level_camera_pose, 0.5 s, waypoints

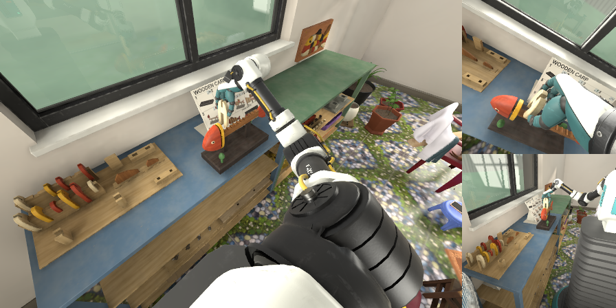R -32 448 628, -16 97 -15, -67 0 74, 35, tips 15 12 124, 15 77 125, 6 45 63, -10 43 56, -22 42 51. Base. Head -43 49. Camera 740, 0 76 65, 100 0 0
R492612407484597485433500574035t500500500i500500500m500500500r500500500l500500500 B500500500 E500500

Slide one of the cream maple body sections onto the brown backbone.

R491616406484598485433500574019t501513499i500488499r500499500
